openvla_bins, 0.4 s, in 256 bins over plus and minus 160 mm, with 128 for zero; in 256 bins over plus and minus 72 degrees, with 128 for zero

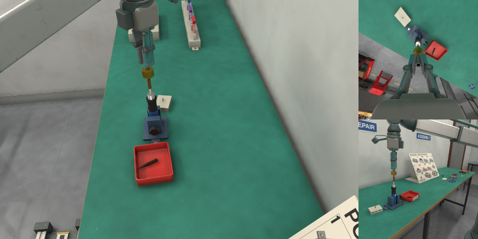R -78 -143 704, 5 73 68, 67 48 -57, 11. Camera 604, -5 -73 -68

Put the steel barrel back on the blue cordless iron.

129 142 141 128 128 128 0
